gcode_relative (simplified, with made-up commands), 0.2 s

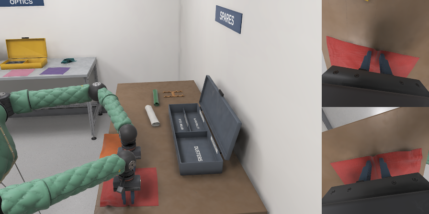R 818 -316 814, 0 0 -100, -100 -1 0, 24. L 815 -94 814, 0 0 -100, 100 1 0, 24. Base. Camera 928 -1254 1686, 4 91 -42, 100 -5 -2

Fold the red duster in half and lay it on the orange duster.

T1 G91 G1 X0.0 Y0.0 Z0.0 A0.0 B0.0 C0.0 S23.7
T2 G91 G1 X0.0 Y0.0 Z0.0 A0.0 B0.0 C0.0 S23.9
